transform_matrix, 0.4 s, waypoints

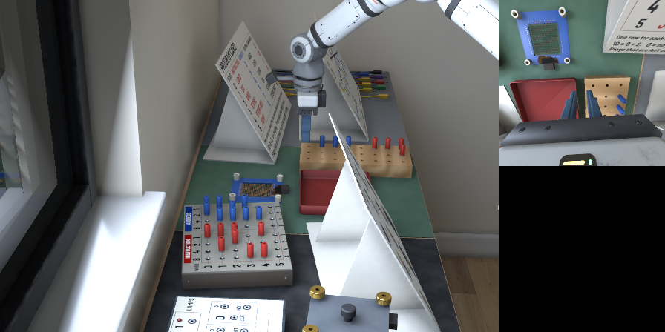R 535 -449 113, 1 0 -100, -5 -100 0, 18. Base. Camera 703 1344 880, -1 -90 -43, -100 2 0
matrix: 0.999 -0.052 0.007 0.535 -0.052 -0.999 -0.002 -0.449 0.008 0.001 -1.000 0.113; gripper: 0.018
base: 0.000 0.000 0.000

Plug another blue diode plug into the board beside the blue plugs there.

matrix: 0.993 -0.116 0.001 0.483 -0.116 -0.993 -0.007 -0.547 0.002 0.007 -1.000 0.094
